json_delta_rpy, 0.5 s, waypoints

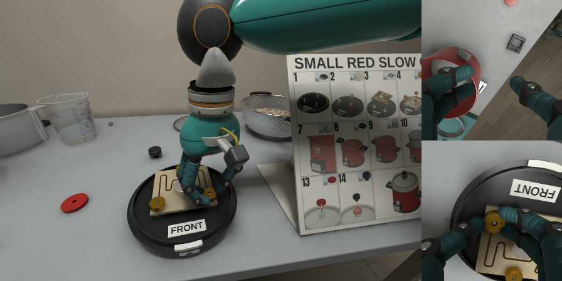R 406 -42 54, 0 0 -100, -30 96 0, 15, tips 0 -16 144, 12 16 146, -12 16 146. L 440 369 303, 0 0 -100, -87 -49 1, 40, tips 0 29 146, 12 -28 147, -12 -28 146. Base. Head -8 29. Camera 198 -12 271, 87 -12 -48, -14 -99 0

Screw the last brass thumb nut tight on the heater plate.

{"right": {"position": {"x": -3.2, "y": 0.5, "z": 0.1}, "rotation": {"roll": 0.0, "pitch": -0.1, "yaw": -67.5}, "grip": 0.00, "thumb": {"thumb_x": 0.0, "thumb_y": 9.2, "thumb_z": -3.8}, "index": {"index_x": 0.0, "index_y": -6.5, "index_z": -2.5}, "middle": {"middle_x": 0.0, "middle_y": -8.5, "middle_z": -3.0}}, "left": {"position": {"x": -0.2, "y": 0.1, "z": -0.1}, "thumb": {"thumb_x": 0.0, "thumb_y": 0.1, "thumb_z": 0.0}, "index": {"index_x": 0.0, "index_y": -0.1, "index_z": -0.1}, "middle": {"middle_x": 0.0, "middle_y": -0.1, "middle_z": -0.1}}, "base": {"forward": 0.0, "left": -0.1, "turn_left": 0.0}}
